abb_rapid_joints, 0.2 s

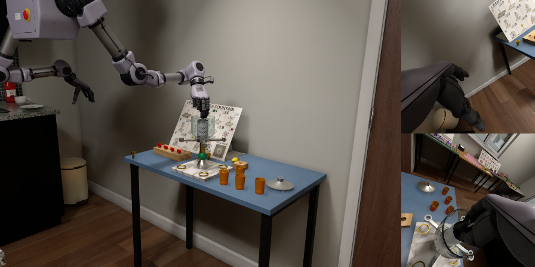R joints 29 7 61 -27 -109 116, 492 -434 275, 0 0 -100, -57 -82 0, 20, tips 14 27 124, 22 62 125, 5 62 125, -12 43 56, -28 40 51. L joints -27 24 126 12 -60 16, 346 343 269, 0 0 -100, -100 0 0, 96, tips 15 12 123, 26 -105 124, 5 -106 125, -16 -106 122, -40 -102 103. Torso joints 761. Base. Camera -673 -1414 562, 74 63 -24, 65 -76 1
T_ROB_R: MoveAbsJ [29.4,7.1,61.4,-26.6,-109.2,115.7], vmax, fine, tool0;
T_ROB_R: g_MoveTo 19.6;
T_ROB_R: Set_thumb [14.3,27.4,123.8];
T_ROB_R: Set_index [21.8,62.4,124.8];
T_ROB_R: Set_middle [5.0,61.7,125.4];
T_ROB_R: Set_ring [-11.8,42.6,55.9];
T_ROB_R: Set_little [-27.8,40.5,51.0];
T_ROB_L: MoveAbsJ [-27.0,23.6,125.8,11.6,-60.3,15.6], vmax, fine, tool0;
T_ROB_L: g_MoveTo 96.0;
T_ROB_L: Set_thumb [15.0,12.0,123.1];
T_ROB_L: Set_index [25.9,-105.4,124.4];
T_ROB_L: Set_middle [5.0,-106.2,125.3];
T_ROB_L: Set_ring [-16.1,-106.3,121.7];
T_ROB_L: Set_little [-39.7,-102.0,103.2];
Set_torso [761.0];
Set_base [0.0,0.0,0.0];

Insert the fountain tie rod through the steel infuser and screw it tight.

T_ROB_R: MoveAbsJ [30.1,7.1,60.5,-26.4,-109.7,116.7], vmax, fine, tool0;
T_ROB_R: g_MoveTo 4.8;
T_ROB_R: Set_thumb [16.6,42.7,119.6];
T_ROB_R: Set_index [20.9,54.3,122.7];
T_ROB_R: Set_middle [5.0,53.0,121.8];
T_ROB_R: Set_ring [-11.6,42.7,55.8];
T_ROB_R: Set_little [-27.4,39.8,51.5];
T_ROB_L: MoveAbsJ [-27.0,23.6,125.8,11.7,-60.4,15.6], vmax, fine, tool0;
Set_base [0.1,-0.2,0.0];
